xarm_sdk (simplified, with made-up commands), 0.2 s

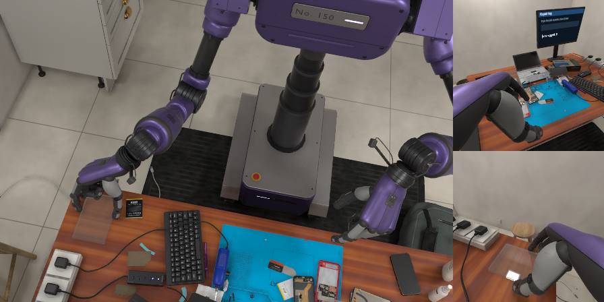R 808 -687 26, 46 0 -89, 1 -100 0, 75, tips 28 11 218, 26 148 219, 11 76 124, -17 71 111, -37 69 100. L 745 155 195, 1 -49 -87, -100 1 -1, 64, tips 27 -20 218, 26 -144 220, 11 -76 130, -17 -71 116, -37 -69 105. Camera 1466 -194 1694, -52 -4 -85, -18 98 7
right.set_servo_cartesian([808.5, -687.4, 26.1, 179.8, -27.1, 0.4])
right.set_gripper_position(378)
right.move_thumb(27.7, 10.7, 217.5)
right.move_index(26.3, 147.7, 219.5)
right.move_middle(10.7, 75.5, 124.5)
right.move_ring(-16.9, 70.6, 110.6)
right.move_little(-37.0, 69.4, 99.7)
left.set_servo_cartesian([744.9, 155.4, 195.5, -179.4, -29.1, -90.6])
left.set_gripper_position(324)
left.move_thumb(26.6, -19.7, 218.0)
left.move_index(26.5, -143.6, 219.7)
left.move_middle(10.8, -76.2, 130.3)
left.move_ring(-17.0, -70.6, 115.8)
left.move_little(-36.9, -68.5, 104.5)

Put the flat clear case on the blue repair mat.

right.set_servo_cartesian([809.4, -687.6, 29.1, 179.7, -26.9, 0.3])
right.set_gripper_position(282)
right.move_thumb(27.7, 39.5, 216.4)
right.move_index(28.2, 121.3, 218.1)
right.move_middle(11.7, 75.5, 118.5)
right.move_ring(-17.0, 71.6, 105.6)
right.move_little(-36.0, 70.4, 95.7)
left.set_servo_cartesian([745.1, 155.1, 195.4, -179.3, -29.1, -90.6])
left.set_gripper_position(323)
left.move_index(26.5, -143.8, 219.7)
left.move_middle(10.8, -75.4, 129.9)
left.move_ring(-17.1, -70.8, 115.9)
left.move_little(-36.6, -68.4, 104.8)
